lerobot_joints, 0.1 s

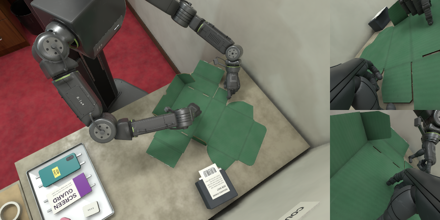R joints 48 24 -59 77 76 -62 -44, 533 -32 11, 1 1 -100, 17 99 1, 61, tips 13 -11 103, 13 88 104, 6 36 62, -9 33 55, -18 33 50. L joints 50 25 -45 51 84 -56 -58, 643 162 8, 8 -12 -99, -52 84 -14, 32, tips 12 -9 91, 13 -70 92, 5 -37 63, -8 -33 55, -18 -33 50. Torso joints 722. Base. Camera 597 -437 950, -17 36 -92, 88 48 3
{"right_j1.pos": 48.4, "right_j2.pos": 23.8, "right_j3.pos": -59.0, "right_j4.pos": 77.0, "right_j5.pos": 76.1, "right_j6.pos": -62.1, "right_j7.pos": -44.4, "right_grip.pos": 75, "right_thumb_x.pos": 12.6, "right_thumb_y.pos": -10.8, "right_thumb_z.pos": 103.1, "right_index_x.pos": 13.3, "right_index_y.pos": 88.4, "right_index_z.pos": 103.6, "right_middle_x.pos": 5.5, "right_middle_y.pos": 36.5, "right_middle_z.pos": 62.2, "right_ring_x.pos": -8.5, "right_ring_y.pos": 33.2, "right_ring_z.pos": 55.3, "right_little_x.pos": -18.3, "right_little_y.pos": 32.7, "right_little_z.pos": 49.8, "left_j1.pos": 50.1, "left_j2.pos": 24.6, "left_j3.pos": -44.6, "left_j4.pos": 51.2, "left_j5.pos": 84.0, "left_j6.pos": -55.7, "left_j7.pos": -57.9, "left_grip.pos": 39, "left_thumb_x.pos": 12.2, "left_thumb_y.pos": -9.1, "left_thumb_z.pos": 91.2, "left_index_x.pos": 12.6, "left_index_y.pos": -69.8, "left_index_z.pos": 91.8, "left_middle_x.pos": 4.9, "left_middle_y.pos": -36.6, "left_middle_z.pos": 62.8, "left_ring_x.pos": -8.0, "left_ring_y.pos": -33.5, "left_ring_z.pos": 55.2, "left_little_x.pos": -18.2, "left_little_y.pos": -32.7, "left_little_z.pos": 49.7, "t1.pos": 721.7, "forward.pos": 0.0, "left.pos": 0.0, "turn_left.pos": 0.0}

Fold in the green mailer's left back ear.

{"right_j1.pos": 47.8, "right_j2.pos": 23.2, "right_j3.pos": -59.4, "right_j4.pos": 75.2, "right_j5.pos": 76.5, "right_j6.pos": -61.8, "right_j7.pos": -46.2, "right_grip.pos": 56, "right_thumb_x.pos": 13.0, "right_thumb_y.pos": 3.9, "right_thumb_z.pos": 106.1, "right_index_x.pos": 17.6, "right_index_y.pos": 75.7, "right_index_z.pos": 107.1, "right_middle_x.pos": 4.9, "right_middle_y.pos": 36.7, "right_middle_z.pos": 62.7, "right_ring_x.pos": -8.6, "right_ring_y.pos": 33.4, "right_ring_z.pos": 56.0, "right_little_x.pos": -18.1, "right_little_y.pos": 32.7, "right_little_z.pos": 50.2, "left_j1.pos": 50.1, "left_j2.pos": 23.2, "left_j3.pos": -44.6, "left_j4.pos": 49.0, "left_j5.pos": 84.0, "left_j6.pos": -54.9, "left_j7.pos": -59.1, "left_grip.pos": 39, "left_thumb_x.pos": 12.4, "left_thumb_y.pos": -9.6, "left_thumb_z.pos": 90.6, "left_index_x.pos": 12.5, "left_index_y.pos": -69.7, "left_index_z.pos": 91.7, "left_middle_x.pos": 4.9, "left_middle_y.pos": -36.6, "left_middle_z.pos": 62.9, "left_ring_x.pos": -8.1, "left_ring_y.pos": -34.1, "left_ring_z.pos": 54.9, "left_little_x.pos": -18.2, "left_little_y.pos": -32.7, "left_little_z.pos": 49.7, "t1.pos": 720.7, "forward.pos": 0.0, "left.pos": 0.0, "turn_left.pos": 0.0}
